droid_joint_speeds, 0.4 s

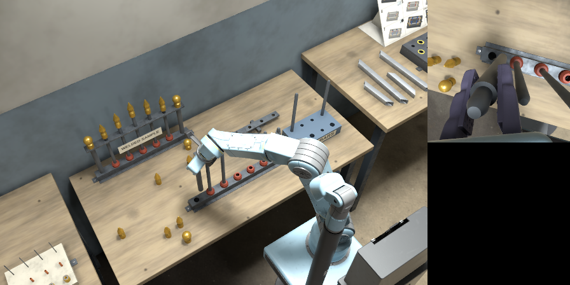R joints -63 15 -32 103 -5 42 174, 487 303 250, 42 20 -88, 43 -90 0, 20. Torso joints 371. Base. Camera -380 672 1562, 55 -28 -79, -52 -85 -6

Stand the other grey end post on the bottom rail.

[-0.72, 0.10, -0.67, 0.09, 0.26, -0.04, 0.00, 1.00, 0.000, 0.000, 0.000, 0.000]
